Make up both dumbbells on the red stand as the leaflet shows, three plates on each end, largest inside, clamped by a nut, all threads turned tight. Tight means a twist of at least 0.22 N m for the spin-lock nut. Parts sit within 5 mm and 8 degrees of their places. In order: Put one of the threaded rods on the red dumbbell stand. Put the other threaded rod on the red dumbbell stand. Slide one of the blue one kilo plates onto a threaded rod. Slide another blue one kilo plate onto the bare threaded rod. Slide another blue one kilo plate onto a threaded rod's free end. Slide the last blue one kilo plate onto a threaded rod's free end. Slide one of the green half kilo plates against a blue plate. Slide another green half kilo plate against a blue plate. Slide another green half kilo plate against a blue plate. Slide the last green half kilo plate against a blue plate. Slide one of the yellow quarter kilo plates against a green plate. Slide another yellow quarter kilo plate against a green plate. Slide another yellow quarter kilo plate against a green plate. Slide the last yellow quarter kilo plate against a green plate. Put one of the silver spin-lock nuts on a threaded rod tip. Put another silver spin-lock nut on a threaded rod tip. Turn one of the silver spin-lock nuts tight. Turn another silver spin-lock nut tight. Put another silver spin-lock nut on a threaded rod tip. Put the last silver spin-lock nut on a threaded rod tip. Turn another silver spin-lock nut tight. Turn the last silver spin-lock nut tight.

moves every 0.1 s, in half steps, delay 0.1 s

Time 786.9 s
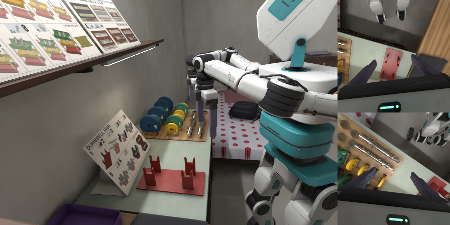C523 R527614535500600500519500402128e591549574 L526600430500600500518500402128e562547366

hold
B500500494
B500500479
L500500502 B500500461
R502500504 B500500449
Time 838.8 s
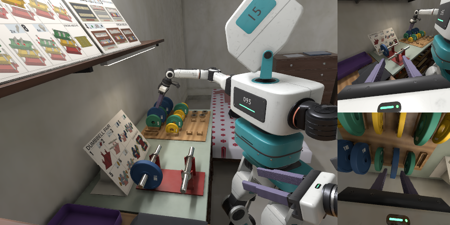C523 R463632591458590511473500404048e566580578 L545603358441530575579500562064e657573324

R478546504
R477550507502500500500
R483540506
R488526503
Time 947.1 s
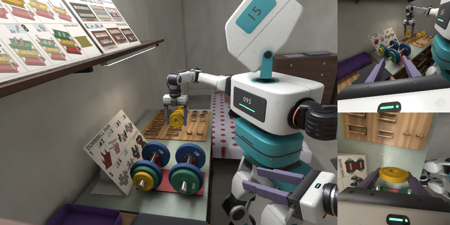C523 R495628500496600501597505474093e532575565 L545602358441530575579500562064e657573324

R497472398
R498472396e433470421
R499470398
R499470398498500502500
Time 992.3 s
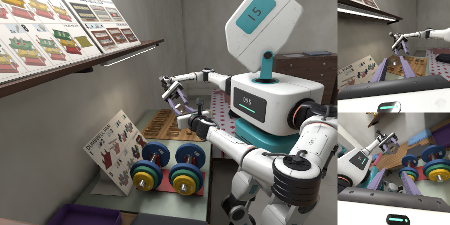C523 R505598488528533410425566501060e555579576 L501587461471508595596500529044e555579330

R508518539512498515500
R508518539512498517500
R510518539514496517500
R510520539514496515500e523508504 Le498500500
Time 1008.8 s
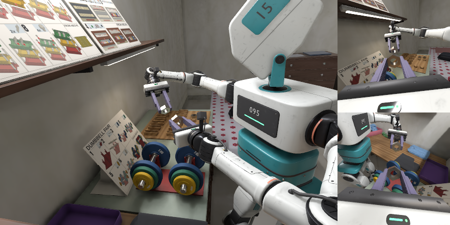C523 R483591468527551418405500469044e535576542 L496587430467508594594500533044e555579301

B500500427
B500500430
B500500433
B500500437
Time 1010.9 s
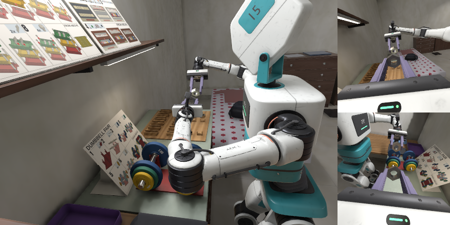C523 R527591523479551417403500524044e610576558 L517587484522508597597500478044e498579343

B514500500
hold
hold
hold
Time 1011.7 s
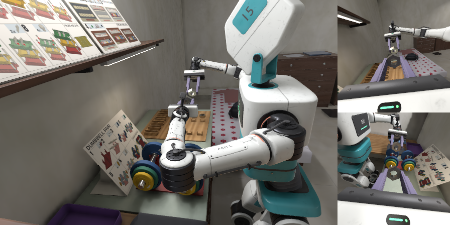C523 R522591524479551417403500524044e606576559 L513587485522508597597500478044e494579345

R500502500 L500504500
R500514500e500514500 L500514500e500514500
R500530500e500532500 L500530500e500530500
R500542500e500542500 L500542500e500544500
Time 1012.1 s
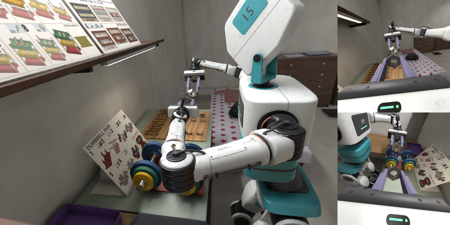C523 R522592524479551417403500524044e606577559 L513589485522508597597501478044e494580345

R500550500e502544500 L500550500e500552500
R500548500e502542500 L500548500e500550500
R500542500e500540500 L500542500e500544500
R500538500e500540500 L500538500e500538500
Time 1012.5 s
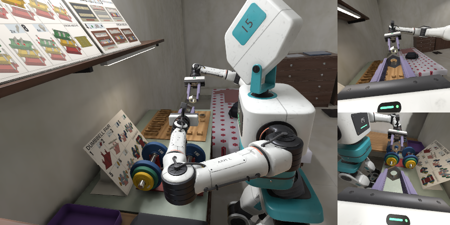C523 R522603524479551417403500524044e606587559 L513600485522508597597500478044e494591345

R500538500e500540500 L500538500e500538500
R500534500e500540500 L500536500e500536500
R500524500e498538500 L502524500e500528500
L502510500
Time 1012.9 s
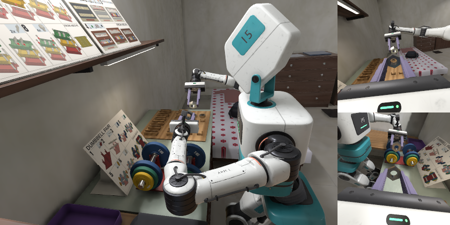C523 R522612524479551417403500524044e606596559 L512608485522508597597501478044e494600345

L500500498
L500498498
R502502500
hold
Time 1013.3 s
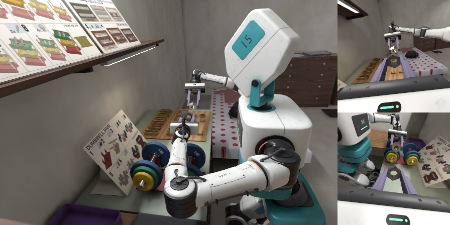C523 R522613524479551417403500524044e606598559 L513609485522508597597500478044e494601345

R498502496 L498500496
R483512488496498504500 L488502483
R465522476493498511500 L474506465500500498500
R445536460488496517500 L457510440499500494500
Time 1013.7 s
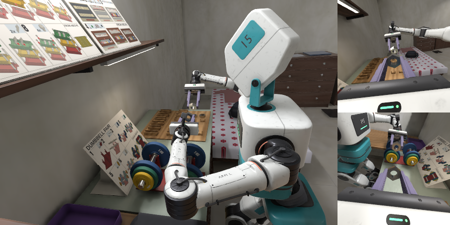C523 R521614523479550416403499524044e605598559 L512609484522508597597501478044e494602343

R432546445484494522500 L443512424499500494500
R425550442483496524500 L438514416497500494500
R423552444483496524500 L438514414497500494500
R423550444483496524500 L440514416499502494500
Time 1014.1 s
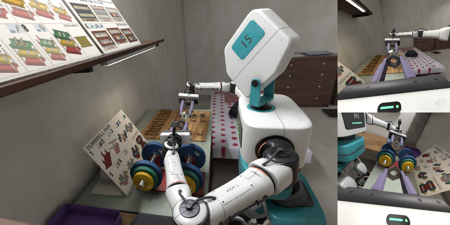C523 R507623512476537410403487521044e597601560 L500612468522508597597496478044e500607329

R423550444485496524500 L438514416499502494500e531510454
R423550444485496524500 L436514417497500494500e528498461
R425550444483496524500 L438512416497500494500e525498467
R425550444483496524500e414550467 L438514416499500494500e523504473
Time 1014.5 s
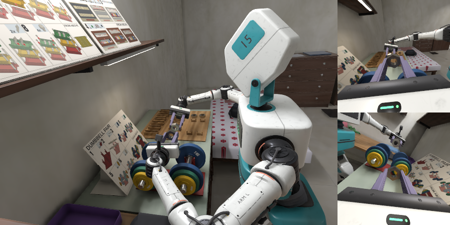C523 R492633501475523406405474519044e581608557 L488615452523508597597492477044e508609318

R427548444485496524500e413552455 L436514417499500494500e514502478
R433542443486496522500e420552451 L436514417499500494500e513498489
R446534448488498517500 L438512416497500494500
R466520464493500511500 L438516416497500494500
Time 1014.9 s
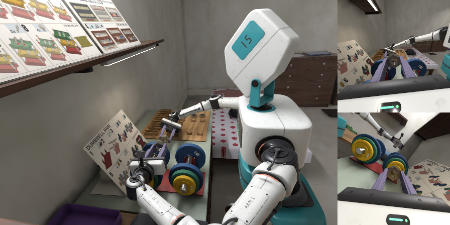C523 R475645487477504403411458520044e562620548 L473618431524508597597487477044e511610313

R484508482498500504500 L441522418499500494500
R495502494 L443536424499500494500
L448552431499500494500
L455570443500500496500
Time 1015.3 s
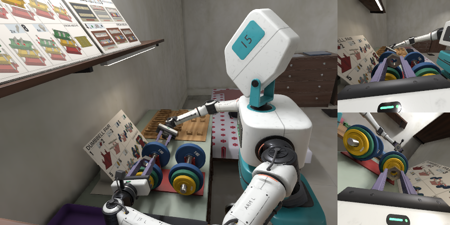C523 R470648482477500403413455521044e556624543 L460624412524509597596483478044e511611314

R500498500 L465582456498500496500
L475584473
L483576488500500498500e480526538
L492550501
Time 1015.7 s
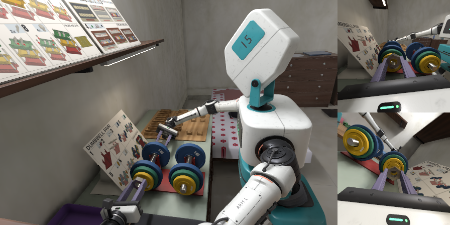C523 R470648482477500403413455521044e556624543 L452638402524509597595480478044e507618321

L499524506
hold
L500502502
hold
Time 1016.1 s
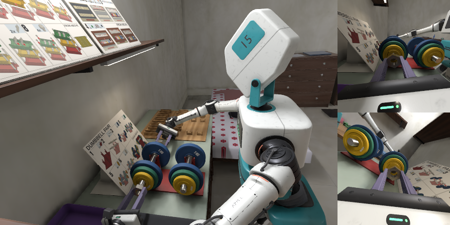C523 R470648482477500403413455521044e556624543 L451648402525509597595479478044e505620325

hold
R499500492 L501500506
R496500484 L504502514
R496500482 L504502518
R496500484498500498500 L504500514500500502500
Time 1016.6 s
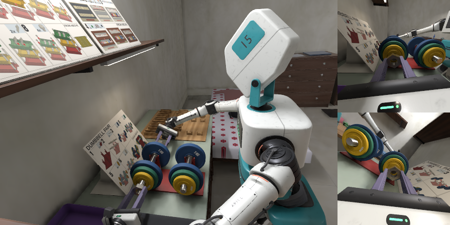C523 R469648480477500403413455521044e556624543 L451648403525509597595479478044e505621325

R499500490496500484500 L503498510504500516500
R497500494492500469500 L503502506505502530500
R497500494490500463500 L503502506506502538500
R497500494490500461500 L503502506508502539500
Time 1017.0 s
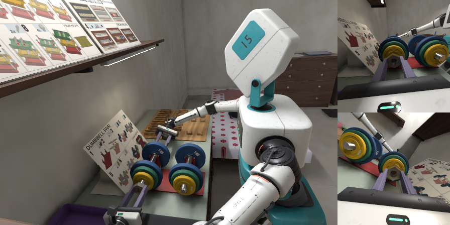C523 R469648478477500403409466521044e556624543 L452648405523508597597491477044e506621324

R497500494490500461500 L503504506508502539500
R497500494490500461500 L503502506506502538500
R497500494490500463500e494488499 L501502506506502538500
R497500494490500463500 L501502506506502540500
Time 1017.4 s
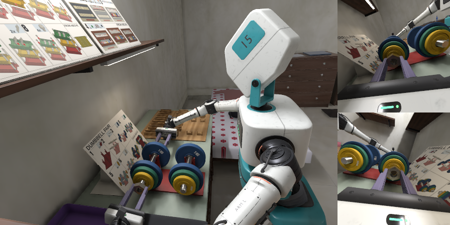C523 R469648478477500403403495523044e555623543 L451648405521508597595521478044e508622322

R497500494490500461500 L501502506506502540500
R497500494490500461500 L503502506506502540500
R497500494490500461500 L503502506506500540500
R497500494490500461500 L501502506506500540500
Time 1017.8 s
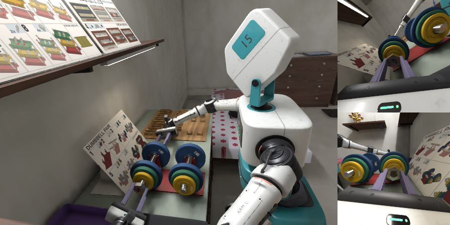C523 R469648478477500403405521522044e554621543 L451648405519507598587545480044e509624321

R497500494490500461500 L501502506506502540500
R497500494492500465500 L501502506506502536500
R498500502496500478500 L500502500502500522500
R501500508 L499502492
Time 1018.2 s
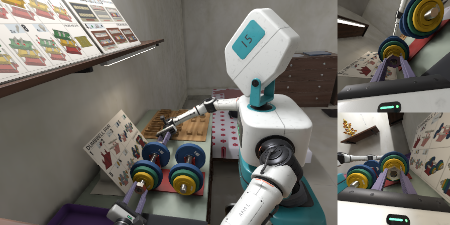C523 R469648478477500403416551520044e554620543 L451648405517505598568572485044e511626320

R501500508500500498500 L499502492498500502500
hold
hold
R501500506500500500513 L499500494494506503513e489486507
R500498502501500506500 L500500498492510497500
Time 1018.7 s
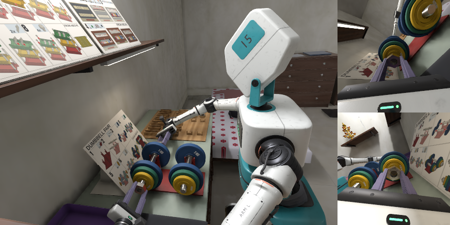C523 R469648478477500403418554519044e554620543 L451648405516505599566574485044e511626320

R500498502508500533500 L502498498486506467500
R500498502515500565500e500504500 L502500500481500436500
R500498502522500588500 L500500500478494412500
R500502500525500600500 L500500500479492402500
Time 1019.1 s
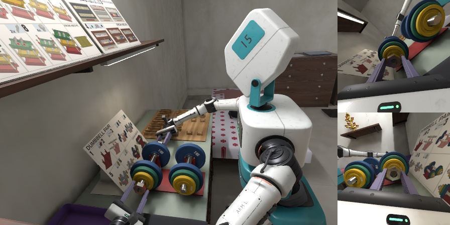C523 R469648478477500403410538521050e555621543 L452648405520508598577560479057e508623322

R500502500523500594500 L500500500479492406500
R500500498519500578500 L500502502481492420500e496484498
R496500484511500547500 L504502516489494453500
R495502472 L507502527
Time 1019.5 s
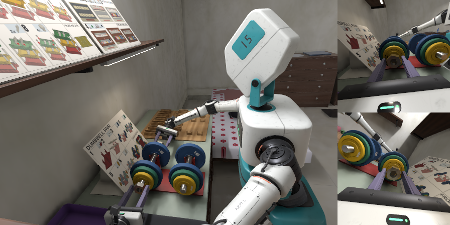C523 R469648478477500403410461522057e556624543 L452648405521509597597486480057e507621322

R495500474 L507504525500500498500
R496500482500500498478 L504502518500500500478
R497500488 L501500510
R499500494499500494500 L500500504503502506500
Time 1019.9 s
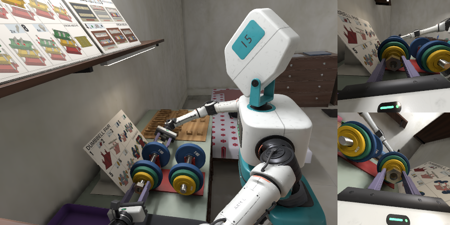C523 R468648473477500403413455521057e555625542 L453648410521509597596479482057e507621322

R500500498492500467500 L500500502508504535500
R500500500483500436500e494484503 L502500502514506567500
R500500500478500412500 L500500502520508588500
R500500500477498400500 L502500502521510598500e502512502
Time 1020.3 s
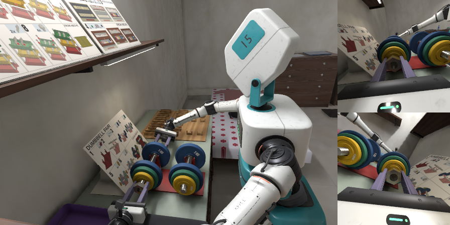C523 R468648472477500403405479523048e554624542 L453648411520509597598506479045e508622322

R500500500477498406500 L502500502521510594500
R500500500481500422510 L502500500515512581512
R500500502489500453509 L502502498505510548500
R500500504497500490500 L502500496497508510500
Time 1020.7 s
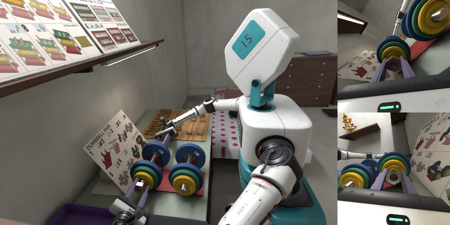C523 R468648472477500403415548520048e553620542 L453648411518507598570569482045e510625322

R501500506508500537500 L502500496488502465500
R500500504519500576500e502510500 L500500498480498426500
R500500500523500596500 L500502500477496404500e489478505
R500500498526500604500 L500500500476492396500
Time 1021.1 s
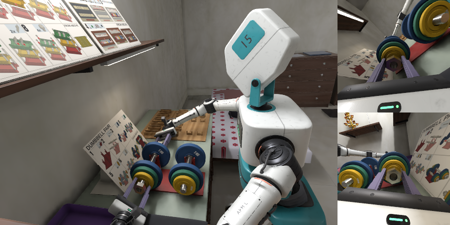C523 R468648473477500403406527522057e554621542 L453648410520509598583551479057e509624322

R502502500525500602500 L500500500477492400500
R502500500522500588478e502514498 L502500500482492411478
R500500498512500553500 L500500502488494445500
R498500496503500512500 L500500502497498488500
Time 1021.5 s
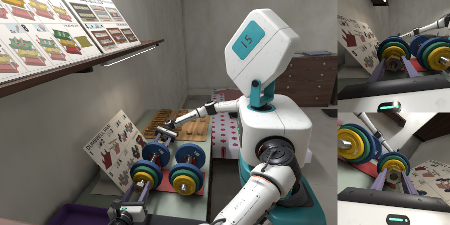C523 R468648473477500403414453521049e555625542 L453648410521509597596477481057e507621323

R498500496492498463500 L500500502508504537500
R498500496481500424500 L500502500516508575500
R500500496475500402500 L500500500521510596500e506510499
R500500496474500394500e490478501 L500500500522510604500
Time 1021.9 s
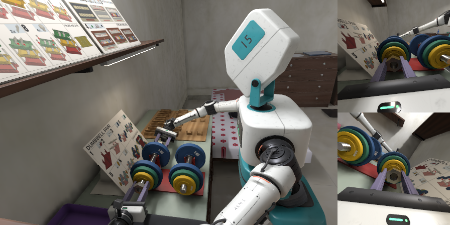C523 R468648473477500403406472522049e554624542 L453648411521509597598499479045e508622323

R500500496477500398500 L500500500521510600500
R500500496478498410510 L502500500518512589512
R500500498486498443508 L502500496510510555500
R500500500496498486500 L501500494500508514500
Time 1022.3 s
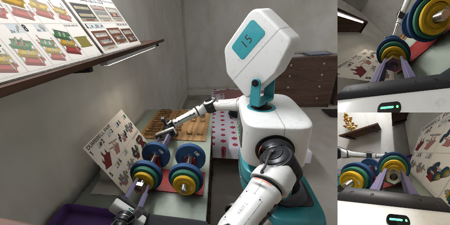C523 R468648473477500403414547520049e553620542 L453648411518508598571568481045e510625322

R500500502508500535500 L501500494490504465500
R500500502519500576500e502508500 L499500494481498424500
R500500502523500596500 L502500500477494402500e488478501
R500500500525500602500 L500500500476492396500
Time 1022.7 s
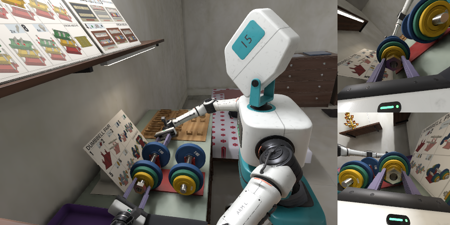C523 R468648473477500403406526522057e553621542 L453648410520508598584551479057e509625322

R500500500525500600500 L500500500479492400500
R500500500522500590478 L502500502480494412478
R500500498512500555500 L502500502488496447500
R498500496501500512500 L500500502497498488500
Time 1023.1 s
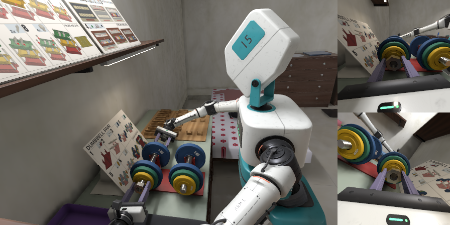C523 R468648473477500403411460521051e555625542 L453648410521509597597485481057e507621322

R498500496490500463500e496488500 L500502502508502537500
R500500496481500424500 L500500502517508577500
R500500496477500402500 L500500502521510596500e498508504
R500500496474500394500 L500500502521510602500
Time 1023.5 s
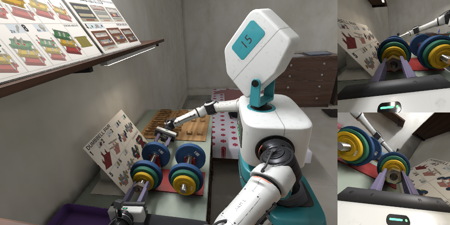C523 R468648473477500403406472522050e554624542 L453648411521509597598499479045e508622322

R500500496474500396500 L500500500521510600500
R500502496478500408510 L500502500518512591512
R500502498488500443507e494484501 L500502498510510555500
R500500500496500486500 L499502494499506512500
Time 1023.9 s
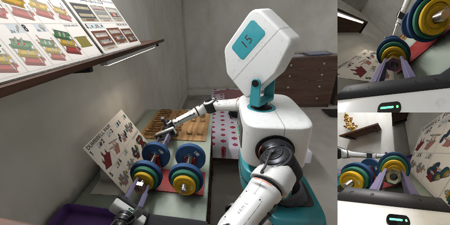C523 R468648473477500403414547520050e553621542 L453648411519508598571568481045e509625322

R500500502508500535500 L499502494488502463500
R500500502518500574500 L502500498481498424500
R500502500523498596500 L502498502479494404500e492480501
R500500500525500602500 L502500500479492398500
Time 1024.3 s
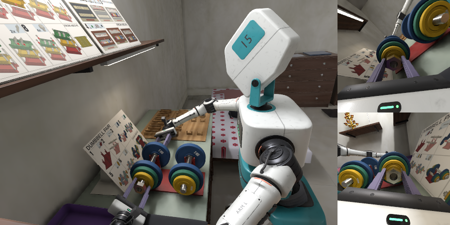C523 R468648473477500403406527522057e554621542 L453648410520509598584550478057e509624322

R500500500523500600500e508512499 L500500498479492400500
R500500502522500590478 L500500500480492412478
R500500498512500555500 L500500502488496447500
R498498496501500512500 L500500502497498488500
